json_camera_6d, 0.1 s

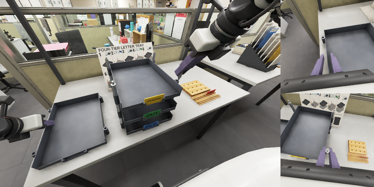R 162 -89 384, -20 34 92, 92 -25 29, 14. L -448 150 460, -23 25 94, 92 -25 30, 28. Base. Head -21 41. Camera 456, 0 -75 -66
{"right": {"position": [0.162, -0.089, 0.384], "rotation": [-0.331, -0.906, 0.263, 0.923, -0.253, 0.292], "gripper": 0.014}, "left": {"position": [-0.448, 0.150, 0.460], "rotation": [-0.312, -0.934, 0.176, 0.921, -0.252, 0.296], "gripper": 0.028}, "base": [0.000, 0.000, 0.000], "head": [-0.368, 0.716]}

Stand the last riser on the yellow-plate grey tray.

{"right": {"position": [0.159, -0.089, 0.392], "rotation": [-0.330, -0.908, 0.259, 0.923, -0.253, 0.292], "gripper": 0.000}, "left": {"position": [-0.448, 0.160, 0.469], "rotation": [-0.312, -0.934, 0.175, 0.921, -0.253, 0.295], "gripper": 0.028}, "base": [0.000, 0.000, 0.000], "head": [-0.370, 0.717]}
